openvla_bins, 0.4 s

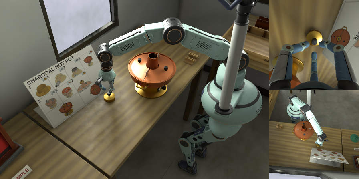R -151 -8 1357, -1 70 72, -51 -62 59, 32, tips 0 -24 147, 21 12 147, -21 12 146. Base. Camera 1888, 0 -70 -71

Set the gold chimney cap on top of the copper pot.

129 146 148 128 128 128 58 128 128 128 128 128 128 128 128 128 128 128 128
